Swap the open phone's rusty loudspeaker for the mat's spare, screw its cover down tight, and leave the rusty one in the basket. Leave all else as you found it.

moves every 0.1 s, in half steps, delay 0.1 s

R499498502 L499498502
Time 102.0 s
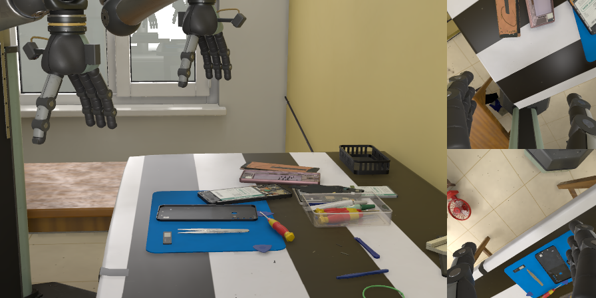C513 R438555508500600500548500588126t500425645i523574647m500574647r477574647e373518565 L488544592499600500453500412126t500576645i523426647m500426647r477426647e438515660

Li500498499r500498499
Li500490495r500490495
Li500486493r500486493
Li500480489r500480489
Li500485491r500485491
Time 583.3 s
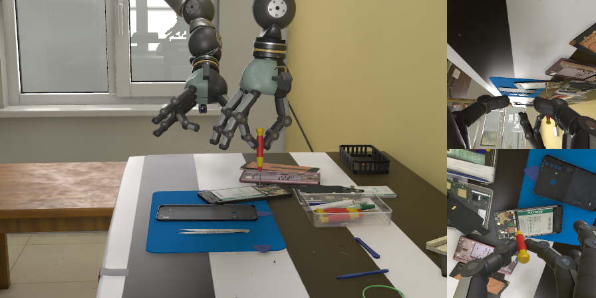C513 R516567538491599496407490464005t500487644i523578645m500511646r477578645e510455478 L492571579503571429600500504029t500524629i523398629m500477631r477397629e437467653

R498496499
R496494498
R497490497
R499488497
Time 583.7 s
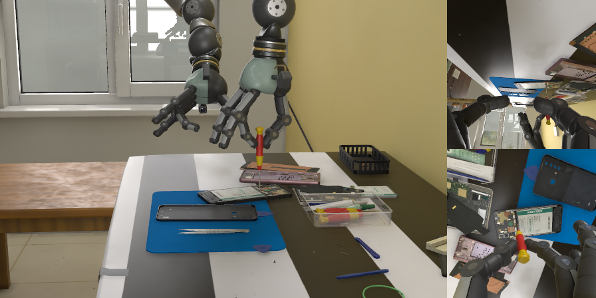C513 R516566538490599496407490464005t500487644i523578645m500511646r477578645e510455478 L492571579503571429600500504029t500524629i523398629m500477631r477397629e437467653

hold
hold
hold
hold
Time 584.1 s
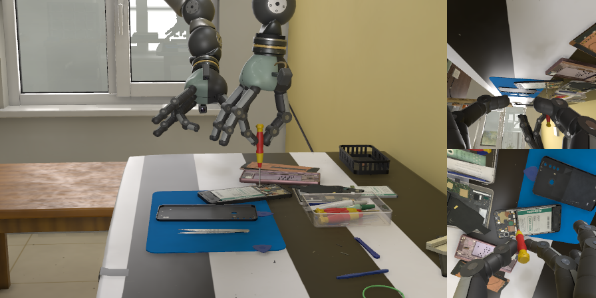C513 R516565538491599496407490464005t500487644i523578645m500511646r477578645e510454478 L492571579503571429600500504029t500524629i523398629m500477631r477397629e437467653

hold
R488496493500452500500
R480496487500406500500e494490515
R470496483500390500500e498498506
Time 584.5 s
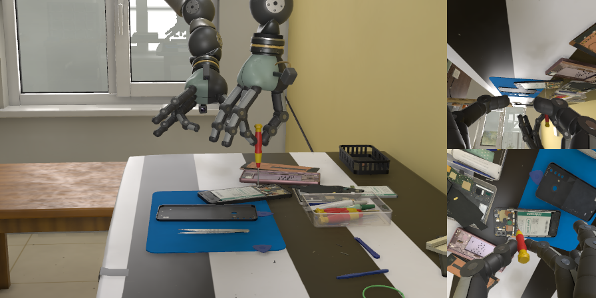C513 R515565537492599494419490443005t500487644i523578645m500511646r477578645e510453479 L492571578503571429600500504029t500524629i523398629m500477631r477397629e437467653

R466496479500386500500
R463496475499386502500e495478507
R459498474497388501500e497482503
R455500472498388499500e503496493
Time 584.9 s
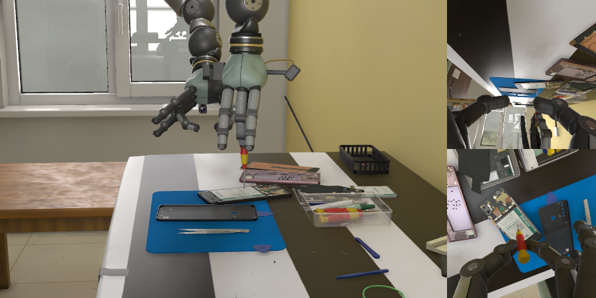C513 R506565532500599490500490401005t500487644i523578645m500511646r477578645e509449479 L492571578503571429600500504029t500524629i523398629m500477631r477397629e437467653

R455500472500388500500e501486492
R455502472499388502500e503492488
R458502471497386501500e511518474
R463500475499388502500e510512472
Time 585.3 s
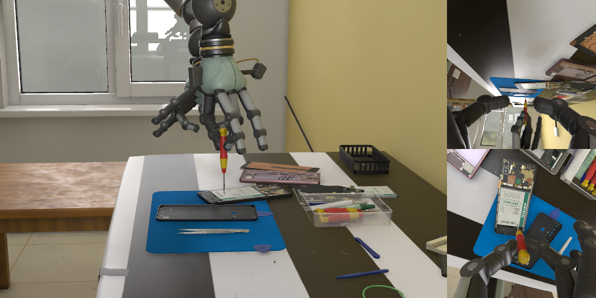C513 R497565526509599493575489435005t500487644i523578645m500511646r477578645e511448475 L492571579503571429600500504029t500524629i523398629m500477631r477397629e437466653

R466504477499388502500
R472504479500386500500
R476502485500394500500
R485502489499436502500
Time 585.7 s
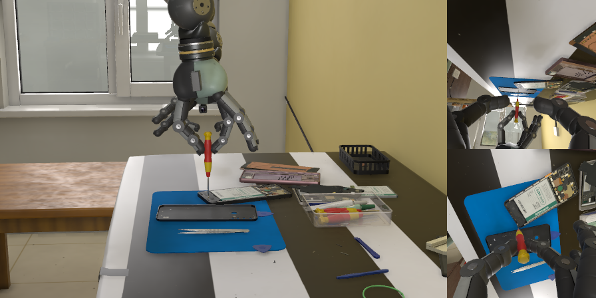C513 R492566523511599501599489501005t500487644i523578645m500511646r477578645e511446473 L492571579503571429600500504029t500524629i523398629m500477631r477397629e437467653

hold
R500498500500498500500
R500500500500500500500
hold
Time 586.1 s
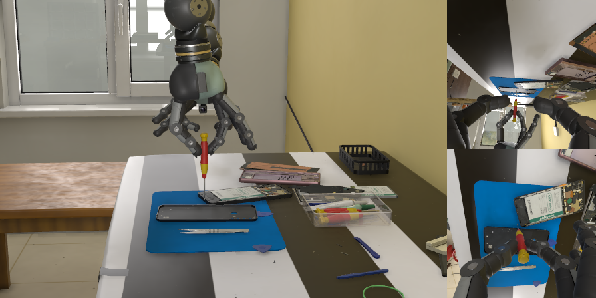C513 R491566522510599503597490520005t500487644i523578645m500511646r477578645e511444472 L492571579503571429600500504029t500524629i523398629m500477631r477397629e437467653

hold
hold
R499502497
R499504497
R499504497
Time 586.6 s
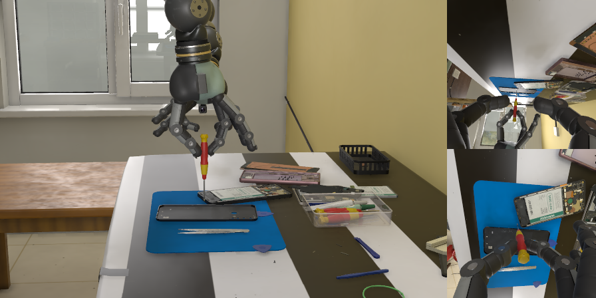C513 R491567522510599503597490520005t500487644i523578645m500511646r477578645e511444472 L492571578503571429600500504029t500524629i523398629m500477631r477397629e437467653

hold
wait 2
R501498498
R503496499
R503496499
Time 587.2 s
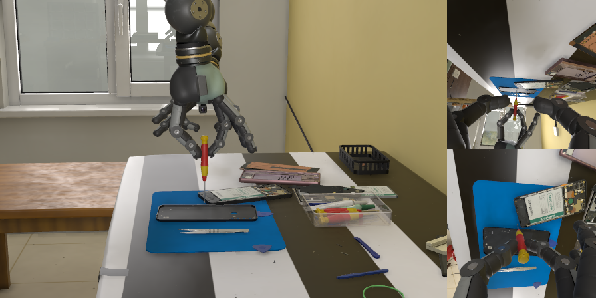C513 R491567522510599503597490520005t500487644i523578645m500511646r477578645e511445472 L492571579503571429600500504029t500524629i523398629m500477631r477397629e437467653

R502496501
hold
R500496500
hold
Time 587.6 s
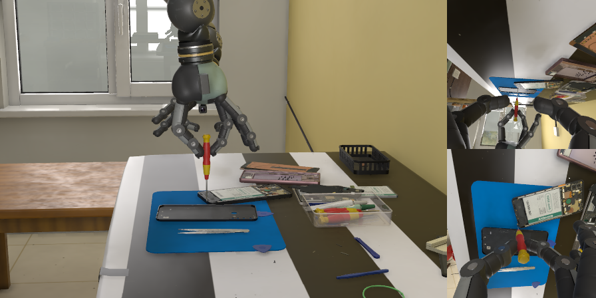C513 R492567522510599503597490520005t500487644i523578645m500511646r477578645e511444472 L492571579503571429600500504029t500524629i523398629m500477631r477397629e437467653

R501496498
R501494498
R499490497
hold
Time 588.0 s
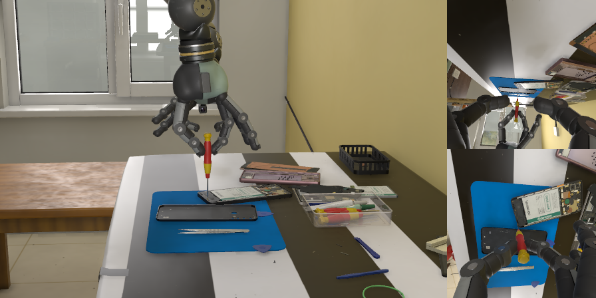C513 R493566523510599503597490520005t500487644i523578645m500511646r477578645e511444472 L492571579503571429600500504029t500524629i523398629m500477631r477397629e437467653

hold
hold
R502498496501504498500
R504498495501506498500
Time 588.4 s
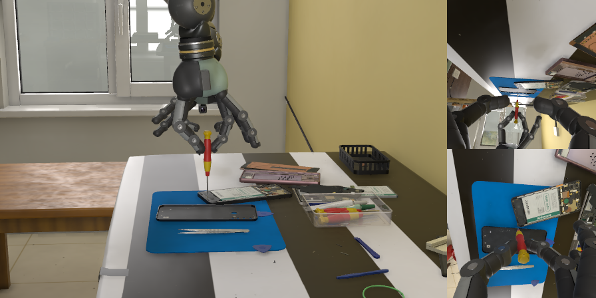C513 R492565522510599503597490520005t500487644i523578645m500511646r477578645e511443472 L492571579503571429600500504029t500524629i523398629m500477631r477397629e437467653

R505500493500508500500
R505500493498508499500
R502500494t500519491m500470482
hold
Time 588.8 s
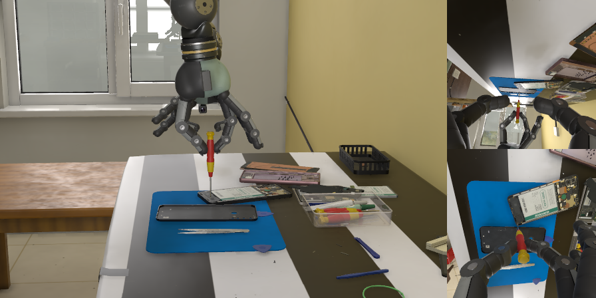C513 R494565521511599502598489515005t500487644i523578645m500511646r477578645e511443471 L492571578503571429600500504029t500524629i523398629m500477631r477397629e437467653

hold
hold
R497500501
R497502503
hold
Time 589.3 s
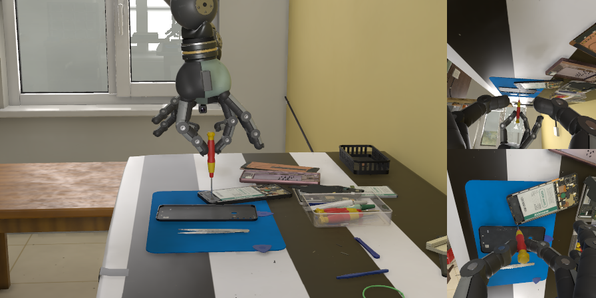C513 R494566522511599501598489515005t500487644i523578645m500510646r477578645e511444472 L492571578503571429600500504029t500524629i523398629m500477631r477397629e437467653

hold
hold
R498498499
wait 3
R496500498
hold
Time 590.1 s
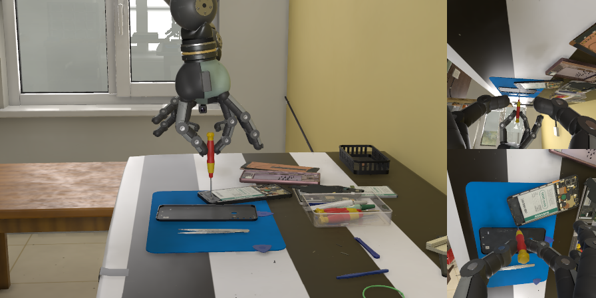C513 R494566522511599501598489515005t500487644i523578645m500510646r477578645e511444472 L492571579503571429600500504029t500524629i523398629m500477631r477397629e437467653

R497500497
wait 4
R501498498
hold
hold
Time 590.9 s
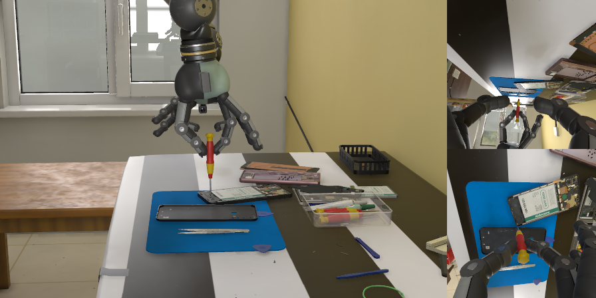C513 R494566522511599501598489515005t500487644i523578645m500510646r477578645e511444472 L492571579503571429600500504029t500524629i523398629m500477631r477397629e437467653

hold
R498500499
R498502499
hold
R497502497
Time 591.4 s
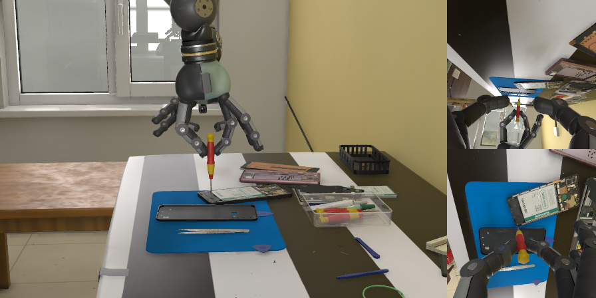C513 R494566522511599501598489515005t500487644i523578645m500510646r477578645e511444472 L492571579503571429600500504029t500524629i523398629m500477631r477397629e437467653

R497504497
R498504499
hold
hold
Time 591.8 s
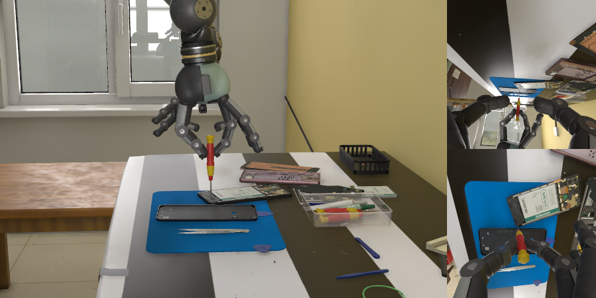C513 R494567522511599501598489515005t500487644i523578645m500510646r477578645e511445472 L492571579503571429600500504029t500524629i523398629m500477631r477397629e437467653

R499498497
R499494497
R499490497
R498488499
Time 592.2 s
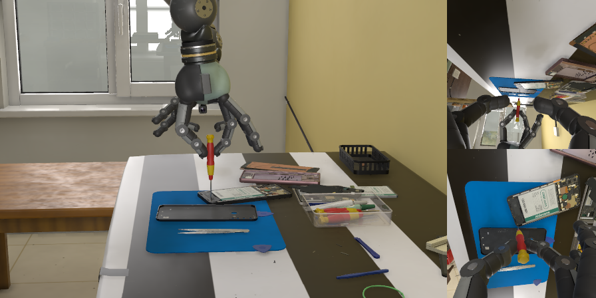C513 R494566522511599501598489515005t500487644i523578645m500510646r477578645e511445472 L492571579503571429600500504029t500524629i523398629m500477631r477397629e437467653

hold
hold
hold
R500504496
R499508493
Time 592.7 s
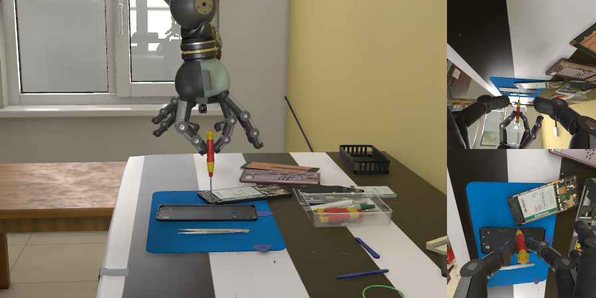C513 R494565522511599501598489515005t500487644i523578645m500510646r477578645e511444472 L492571579503571429600500504029t500524629i523398629m500477631r477397629e437467653

R498510495
R498508499
R498504499
hold
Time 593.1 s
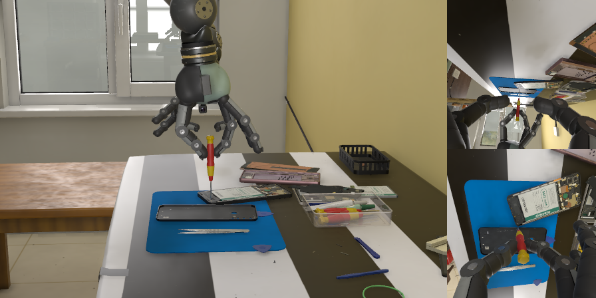C513 R494567522511599501598489515005t500487644i523578645m500510646r477578645e511445472 L492571578503571429600500504029t500524629i523398629m500477631r477397629e437467653

hold
hold
R498492499
R498486499
